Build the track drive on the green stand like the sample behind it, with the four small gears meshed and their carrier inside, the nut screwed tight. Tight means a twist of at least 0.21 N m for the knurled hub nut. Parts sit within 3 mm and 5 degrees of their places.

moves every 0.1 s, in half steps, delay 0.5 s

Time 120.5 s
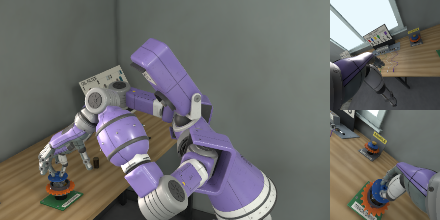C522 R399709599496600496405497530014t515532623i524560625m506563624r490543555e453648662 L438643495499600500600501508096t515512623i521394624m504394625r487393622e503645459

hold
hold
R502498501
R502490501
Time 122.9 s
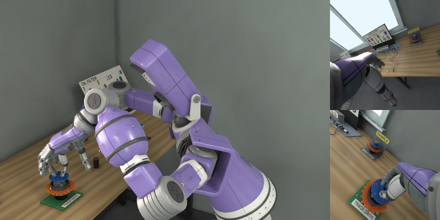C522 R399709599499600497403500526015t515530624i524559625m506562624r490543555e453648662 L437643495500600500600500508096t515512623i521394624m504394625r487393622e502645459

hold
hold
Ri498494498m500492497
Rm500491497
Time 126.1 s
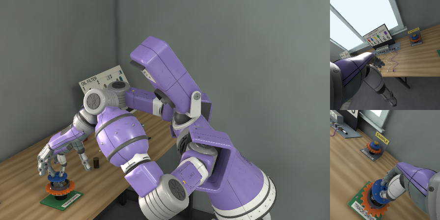C522 R398709598498600497404499528015t514531624i523559625m506563625r490543555e453648662 L437644495500600500600500508096t515512623i521394624m504394625r487393622e504644458

R502514501501510498500
R502514501501508498500t502514496i499495498m500490496
R502516501
R504520501501500498500
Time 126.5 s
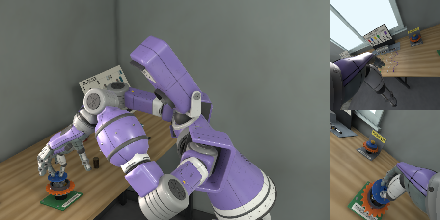C522 R398709598498600497406499534015t513531624i523559625m506563625r490543555e452648660 L437644495500600500600500508096t515512623i521394624m504394625r487393622e504644458

R504524501501496498500
R506526502501494498500
R506530502501494498500t503516495m500492497
R506534502501494496500
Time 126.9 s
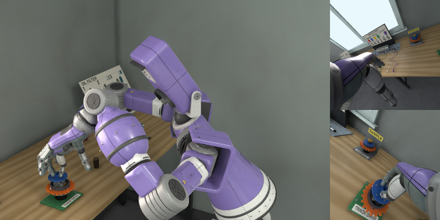C522 R398709598498600497408499540015t513531624i523558625m506563625r490543555e451648658 L437643495500600500600500508096t515512623i521394624m504394625r487393622e504644458

R506536502501492496500
R506540502501492496500
R507542503501494496500
R507546503501494496500
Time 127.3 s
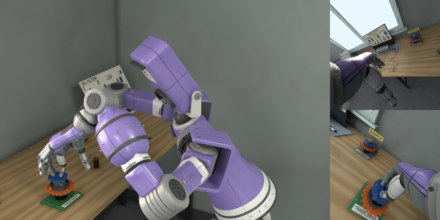C522 R398709598497600497408499538015t514531624i523559625m506563624r490543555e452648659 L437643495500600500600500508096t515512623i521394624m504394625r487393622e504644458

R507550503502494494500
R507554503502492494500e499512502
R507556503502492494500e499514502
R509560504502492494500
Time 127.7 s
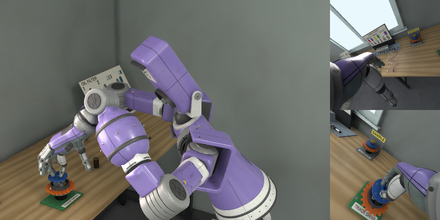C522 R398709598497600497406499534014t515532623i523560625m506563624r490543555e452649660 L437643495500600500600500508096t515512623i521394624m504394625r487393622e504644458

R509562504
R494504500500500500500
R494504500
hold
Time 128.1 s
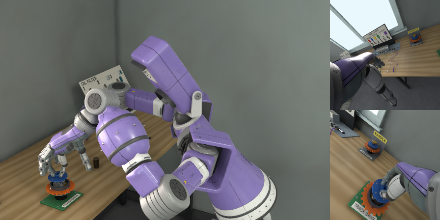C522 R398709598497600497405498530014t516532623i523560625m505563624r490543555e453648661 L437643495499600500600501508096t515512623i521394624m504394625r487393622e504644458

hold
hold
R500506500500502500500
R500506500501506498500
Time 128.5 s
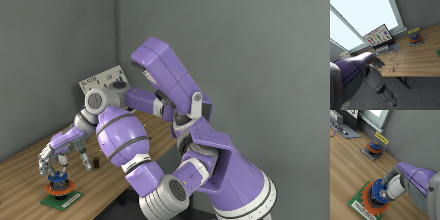C522 R399709598498600497404499527014t517533623i524561625m505564624r490543555e453648662 L437644495500600500600500508096t515512623i521394624m504394625r487393622e503644459

R502506501501510498500
R502508501500510500500
R502508501500510500500
R500508500500510500500
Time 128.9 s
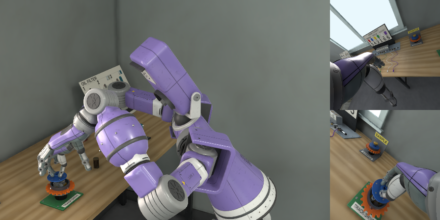C522 R398709598497600496404498527014t516532623i523560625m506563625r490543555e453648662 L437643495500600500600500508096t515512623i521394624m504394625r487393622e503644459

R500510500501510498500
R500510500501510498500
R500510500500510500500t502515495
R502510501500510500500
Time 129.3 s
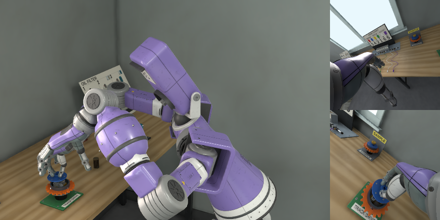C522 R398709598497600496405498533014t516532623i523560625m506563625r490543555e453648661 L437643495500600500600500508096t515512623i521394624m504394625r487393622e503644459

R502512501501504498500
R500512500501496498500
R500510500501490498500
R500510500500490500500e503498508
